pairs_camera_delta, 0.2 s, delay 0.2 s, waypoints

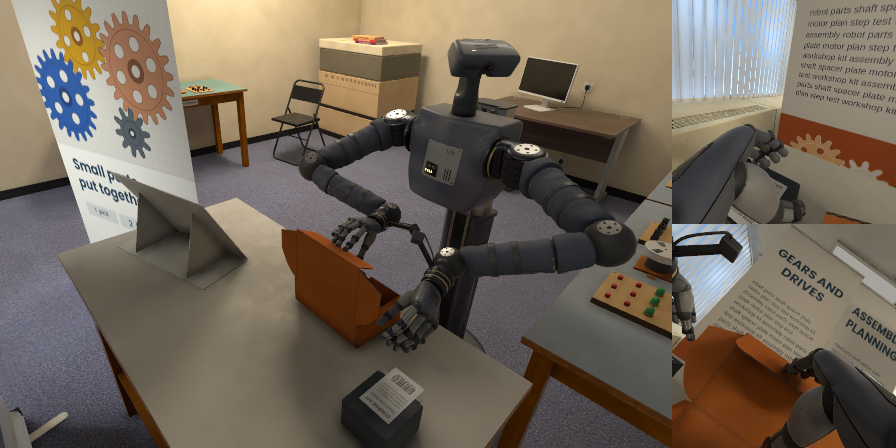R 38 80 1035, -51 80 -31, -32 -51 -80, 96, tips 16 -12 123, 22 97 127, 4 107 126, -12 107 121, -28 102 103. L 101 212 806, -80 60 5, -6 -16 99, 57, tips 15 -11 125, 21 -83 125, 4 -83 125, -13 -83 122, -28 -86 109. Base. Camera 1559, 3 -87 -49

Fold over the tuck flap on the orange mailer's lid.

R: position x=-21 y=+37 z=+1 rotation rx=+0.5 ry=+0.9 rz=+0.0 thumb thumb_x=+0 thumb_y=+0 thumb_z=+0 index index_x=-2 index_y=+4 index_z=-2 middle middle_x=+0 middle_y=-1 middle_z=+0 ring ring_x=+0 ring_y=+0 ring_z=+0 little little_x=-1 little_y=+2 little_z=-1 | L: position x=-2 y=+1 z=+0 rotation rx=+0.2 ry=+0.1 rz=-0.2 grip=+1 thumb thumb_x=+0 thumb_y=+0 thumb_z=+0 index index_x=+0 index_y=+0 index_z=+0 middle middle_x=+0 middle_y=+0 middle_z=+0 ring ring_x=+0 ring_y=+0 ring_z=+0 little little_x=+0 little_y=+0 little_z=+0 | base forward=+0 left=+0 turn_left=+0.1
